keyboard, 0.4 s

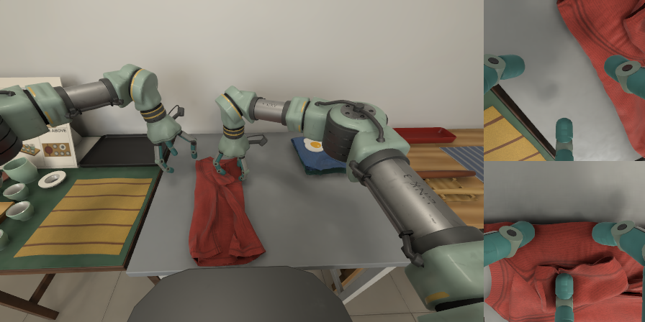R -24 465 470, -1 100 0, -40 0 -92, 58, tips 0 -37 146, 31 18 146, -33 19 146. L -198 408 469, 20 98 0, 97 -20 12, 77, tips 0 47 146, 40 -23 147, -40 -23 147. Base. Camera 485, 0 67 75, 100 0 0

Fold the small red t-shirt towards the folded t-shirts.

R> a3 z17 thumb 0 -4 0 index 4 2 0 middle -6 4 -1
